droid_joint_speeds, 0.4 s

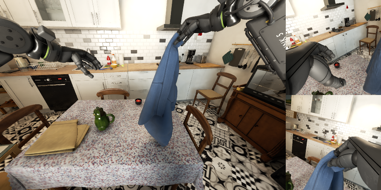R joints 113 45 -59 83 -85 67 -140, 557 -151 568, 27 62 -74, 88 16 45, 0, tips 12 37 105, 19 44 106, 2 43 107, -11 38 102, -23 40 91. L joints 118 58 -78 100 101 -61 48, 530 166 468, 16 -55 -82, -95 14 -28, 58, tips 13 -4 105, 18 -74 105, 4 -74 105, -11 -75 102, -23 -76 91. Torso joints 667. Base. Head -3 29. Camera 145 -4 564, 87 -4 -48, -5 -100 0

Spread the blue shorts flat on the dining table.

[0.26, -0.23, -0.16, -0.07, -0.42, 0.07, -0.04, 1.00, 0.000, 0.000, 0.000, 0.000, 0.000, 0.000, 0.000, 0.000, 0.000, 0.000, 0.000, 0.000, 0.000, 0.000, 0.000, -0.42, 0.28, 0.08, 0.08, 0.48, 0.27, -0.23, 0.29, 0.000, 0.000, 0.000, 0.000, 0.000, 0.000, 0.000, 0.000, 0.000, 0.000, 0.000, 0.000, 0.000, 0.000, 0.000, 0.000, 0.000, 0.000, 0.000, 0.00, 0.00]
